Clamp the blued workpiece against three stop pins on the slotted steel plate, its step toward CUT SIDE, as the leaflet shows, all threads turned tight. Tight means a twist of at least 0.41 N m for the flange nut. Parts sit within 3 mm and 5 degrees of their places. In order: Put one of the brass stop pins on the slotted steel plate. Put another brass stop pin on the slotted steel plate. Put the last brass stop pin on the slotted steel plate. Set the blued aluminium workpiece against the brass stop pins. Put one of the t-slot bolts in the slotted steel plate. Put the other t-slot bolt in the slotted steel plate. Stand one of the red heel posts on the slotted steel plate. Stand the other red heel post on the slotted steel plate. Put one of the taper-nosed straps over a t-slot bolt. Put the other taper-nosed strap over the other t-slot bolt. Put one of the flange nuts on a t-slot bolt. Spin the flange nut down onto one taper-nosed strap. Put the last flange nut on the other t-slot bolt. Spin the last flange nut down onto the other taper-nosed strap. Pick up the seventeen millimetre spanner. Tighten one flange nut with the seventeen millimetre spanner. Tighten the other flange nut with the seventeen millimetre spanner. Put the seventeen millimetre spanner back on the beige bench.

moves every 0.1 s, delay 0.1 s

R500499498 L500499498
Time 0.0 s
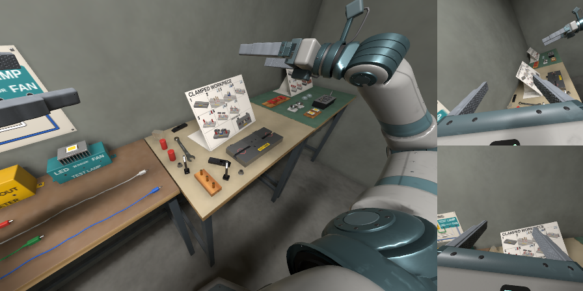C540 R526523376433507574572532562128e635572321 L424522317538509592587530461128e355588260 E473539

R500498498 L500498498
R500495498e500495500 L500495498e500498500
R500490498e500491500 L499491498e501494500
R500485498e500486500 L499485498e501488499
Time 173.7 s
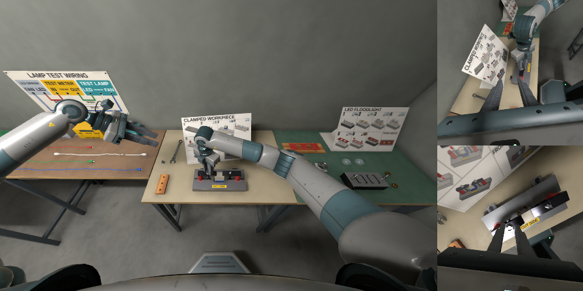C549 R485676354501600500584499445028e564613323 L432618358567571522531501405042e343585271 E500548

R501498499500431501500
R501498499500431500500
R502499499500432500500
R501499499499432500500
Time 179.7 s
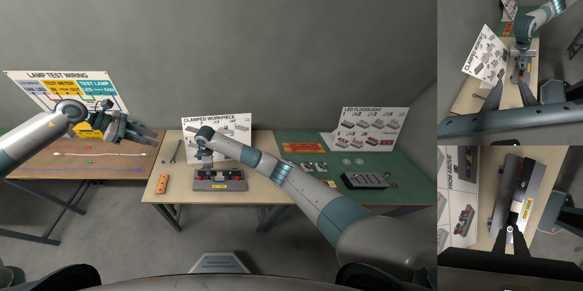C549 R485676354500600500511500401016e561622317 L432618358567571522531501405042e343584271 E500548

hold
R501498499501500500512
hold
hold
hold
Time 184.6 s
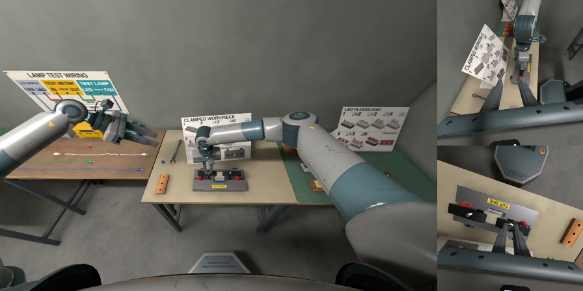C549 R485676354500600500400500494016e565584336 L432618358567571522531501405042e343584271 E500548

R502499499501571501500
R502499499501571501500e503518494
R502499499501571500500
R501499499501571500500
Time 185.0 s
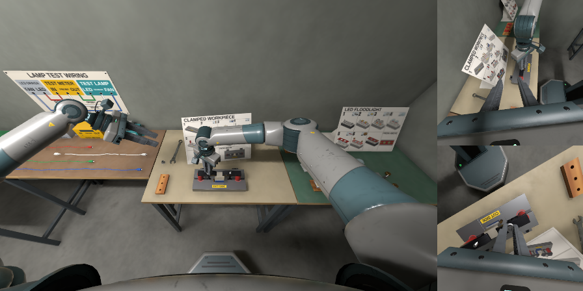C549 R485676353500600500427500568016e566588334 L432618358567571522531501405042e343585271 E500548

R501499500500571500500
R501499500500570500500
R501499499501570500500
R501499499501570500500
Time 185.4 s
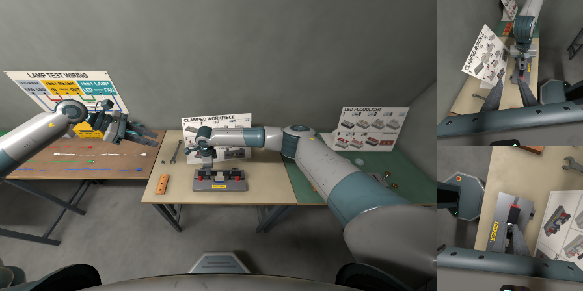C549 R485676354500600499498501600016e566594332 L432618358567571522531501405042e343585271 E500548

R501499499501571500500
R502499499501571500500
R502499499501571500500
R502499499501571500500
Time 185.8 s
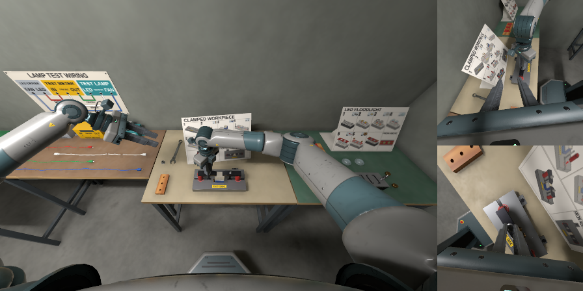C549 R485676354500600499571501571016e567600330 L432618358567571522531501405042e343585271 E500548

R501499499501571500500
R501499499501570499500
R501499499501570499500
R501498499501570500500
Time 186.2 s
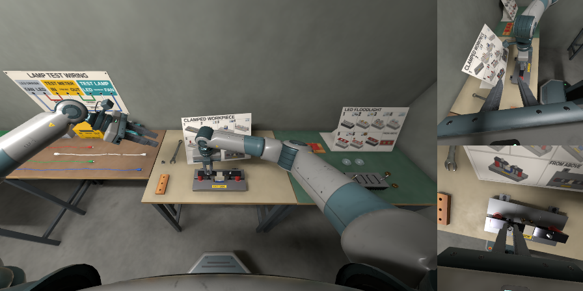C549 R485676354500600500600500498016e566607326 L432618358567571522531501405042e343585271 E500548

R502498499501571500500
R502498499501571500500
R501498499500571500500
R501498499500570500500
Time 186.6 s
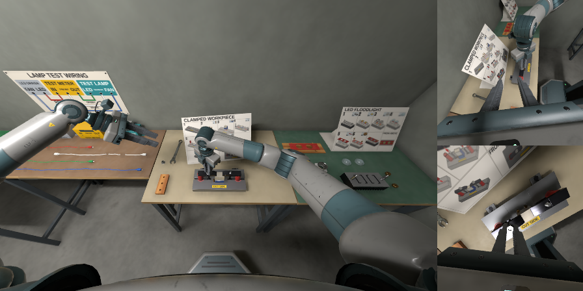C549 R485676354500600500568500427016e565614322 L432618358567571522531500405042e343585271 E500548

R501498499500558500500
R501498499500537500500
hold
R501498499501506500500
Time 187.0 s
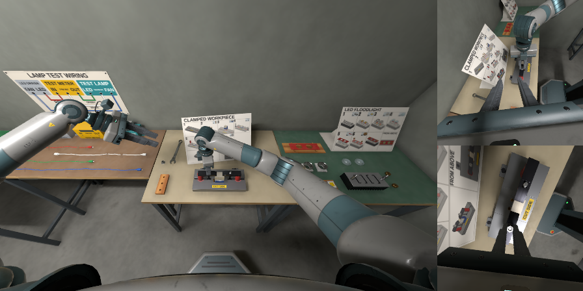C549 R485676354500600500515500401016e562620318 L432618358567571522531501405042e343585271 E500548

hold
hold
hold
R501498499500500500512
hold
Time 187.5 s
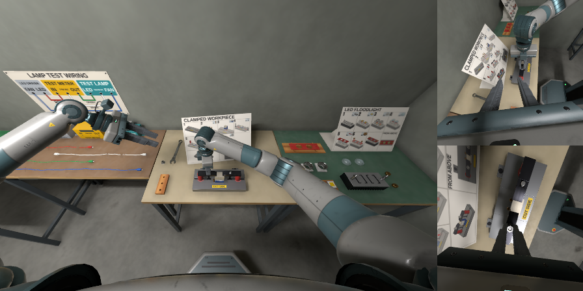C549 R485676354500600500512500401016e562621318 L432618358567571522531501405042e343585271 E500548

hold
hold
R501500499501499500500
R501500499501492500500
R501500499500482500500
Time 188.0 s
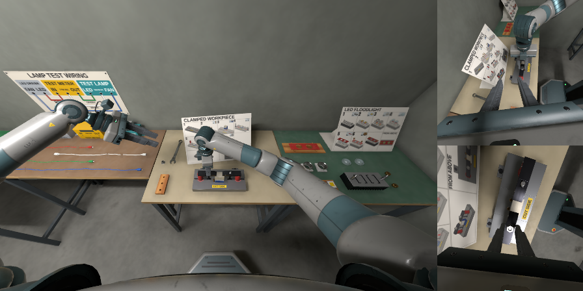C549 R485676354500600500512500401028e562621318 L432618358567571522531501405042e343585271 E500548

R501500499500465500500
R502500499500449500500
R502499499500438500500
R502498499500434500500
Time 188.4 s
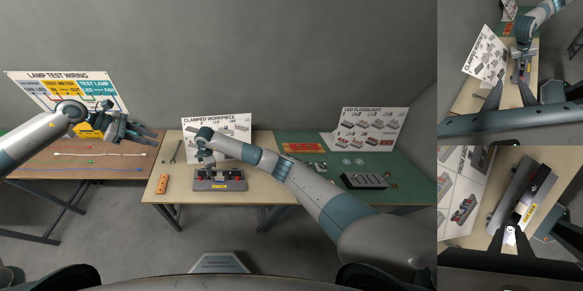C549 R485677354500600500543500410028e563617320 L432618358567571522531501405042e343585271 E500548

R501498499500432500500
R501499499499432500500
R501499499499432500500e502481511
R501499499499432500500
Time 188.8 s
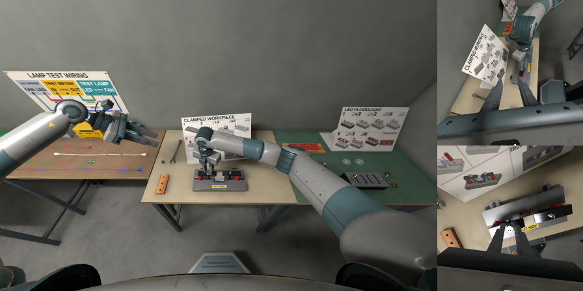C549 R485677354500600500594500465028e565610325 L432618358567571522531501405042e343585271 E500548

R501499498500431500500
R501498499500435500500
R501499499500453500500
hold
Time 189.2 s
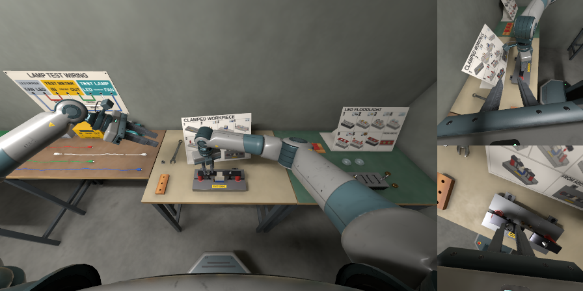C549 R485676354500600500591499540028e566603328 L432618358567571522531501405042e343585271 E500548

hold
hold
R501499499500499501500
R501499499500500501472
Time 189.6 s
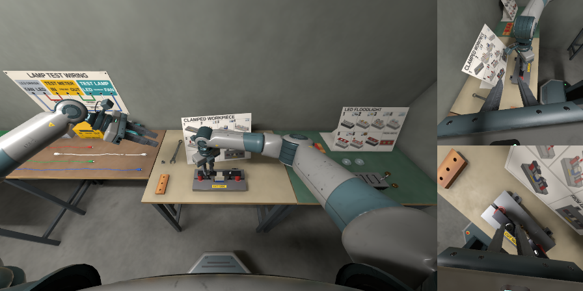C549 R485676354500600500580499560028e566602329 L432618358567571522531501405042e343584271 E500548

hold
R501499499500500500500
R502499499
hold
hold
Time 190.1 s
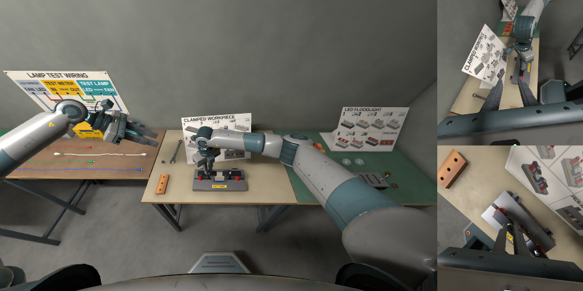C549 R485676354500600500580500560016e567602329 L432618358567571522531501405042e343584271 E500548

hold
R502499499500523500500
R502499499500546500500
R502499499500565500500
R502499499500571500500
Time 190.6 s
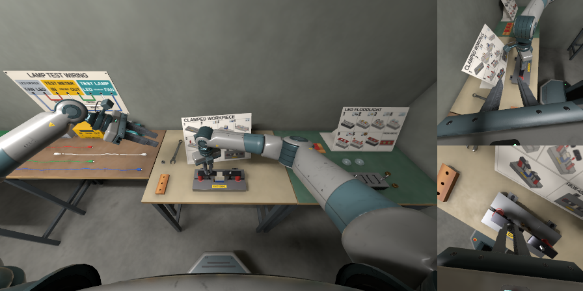C549 R485676354500600500594500534016e567603328 L432618358567571522531500405042e343584271 E500548

R502499499500573500500
R502499499501573500500
R502499499501573500500
R502499499501573500500
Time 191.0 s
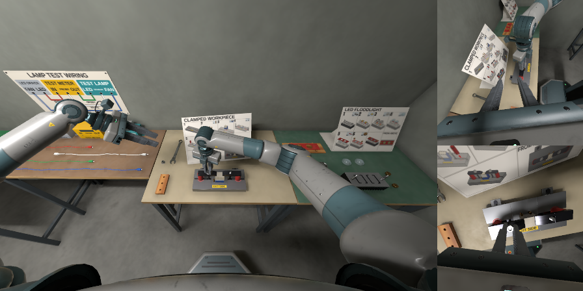C549 R485676354500600500589500455016e566610325 L433618358567571522531501405042e343584271 E500548

R502499499501574500500
R502499499501570500500
R502499499500551500500
hold
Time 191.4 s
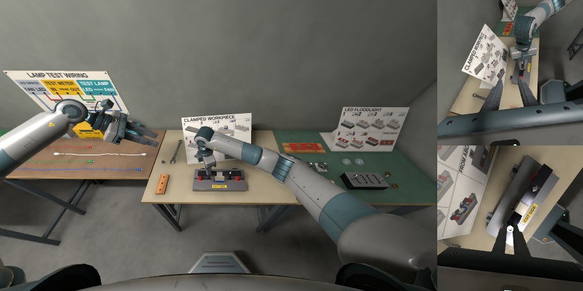C549 R485676354500600500530500404016e563618320 L433618358567571522531500405042e343584271 E500548

R502499499500512500500
hold
hold
hold
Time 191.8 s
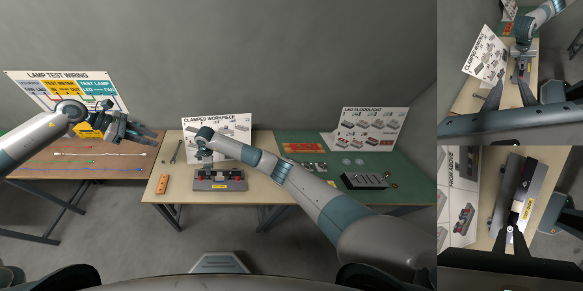C549 R485677354500600500514500401016e562620318 L433618358567571522531501405042e343585271 E500548

R501499499500500500500
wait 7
R501499499500500500512
hold
hold
hold
hold
hold
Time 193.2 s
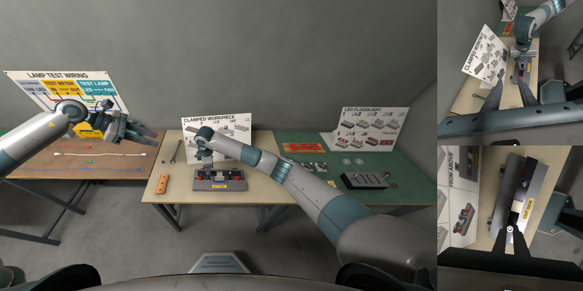C549 R485677354500600500514500401019e562620318 L432618358567571522531501405042e343585271 E500548

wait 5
R501500498
R501500498500501500500
hold
hold
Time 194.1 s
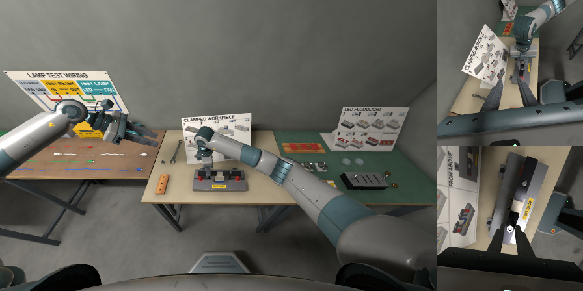C549 R485677354500600500514500401028e562620318 L432618358567571522531501405042e343585271 E500548

hold
R502487499 L497509502499497502500
R503475499501499500500 L492521507498495505500
R506464499501497499500 L487537513496492508500
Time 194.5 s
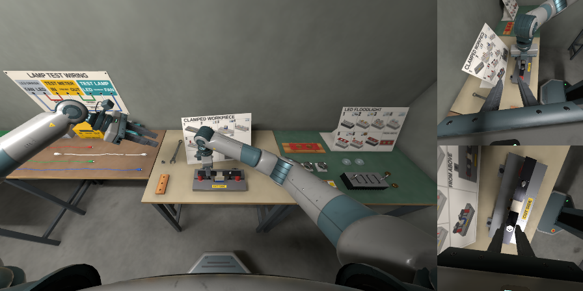C549 R485675354500600500513500401028e562620318 L432619358566572523532500405042e343585271 E500548

R510462498501493498500 L484547518495491511497
R517467499501487497500e511475516 L481556522494489514500
R524474500501482496500e520469518 L479561525493487516500
R530483501501479495500e526466518 L478561527492486517500
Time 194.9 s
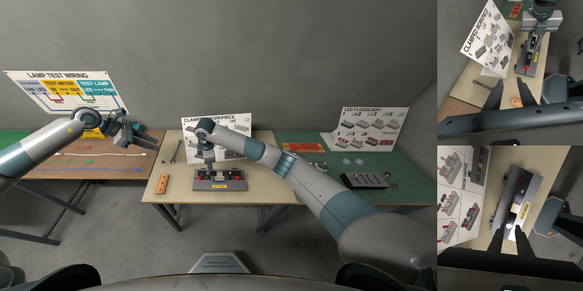C549 R488664354502600502523501403028e564615322 L426635365555580524542499409039e346588275 E500548

R532488502501477495500e526470514 L479559527491485518500
R533491503501477495500 L479556525490484518500
R532493504502477495500 L480553524490484517500
R532494505502477495500 L480550523489484517500
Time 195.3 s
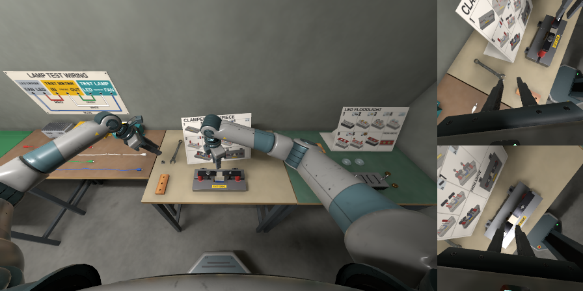C549 R498660355507600505547501412028e573605326 L419655373535591522556499417039e352594283 E500548

R531494505503477495500 L481548522488484516500
R531494506503477495500 L482547522488483515500
R531495506504477496500 L483546521488483514500
R531495506504477496500 L485543518488484512500
